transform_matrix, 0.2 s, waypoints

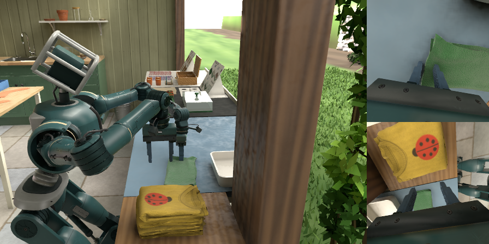R 397 -232 992, 1 1 -100, -100 0 -1, 60. L 496 133 816, -1 -11 -99, -12 -99 11, 28. Base. Camera 403 -1181 1454, 7 94 -33, 100 -8 -1
right matrix: 0.001 -1.000 0.005 0.397 -1.000 -0.001 0.005 -0.232 -0.005 -0.005 -1.000 0.992; gripper: 0.060
left matrix: 0.993 -0.115 -0.012 0.496 -0.116 -0.987 -0.113 0.133 0.001 0.113 -0.994 0.816; gripper: 0.028
base: 0.000 0.000 0.000

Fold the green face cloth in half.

right matrix: 0.002 -1.000 0.002 0.384 -1.000 -0.002 0.004 -0.245 -0.004 -0.002 -1.000 0.995
left matrix: 0.993 -0.116 -0.015 0.496 -0.117 -0.985 -0.123 0.132 -0.001 0.124 -0.992 0.815; gripper: 0.024
